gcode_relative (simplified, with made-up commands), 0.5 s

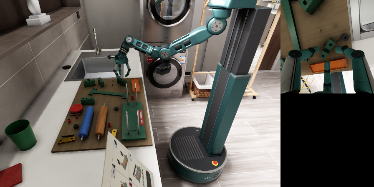R 659 -127 92, 9 8 -99, -74 -66 -13, 53, tips 0 -35 152, 30 17 152, -29 17 152. Base. Camera 637 999 672, -8 -83 -56, -99 11 -2

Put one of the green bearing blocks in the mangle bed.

G91 G1 X-1.2 Y0.1 Z-7.6 A0.0 B0.0 C-0.3 S52.7
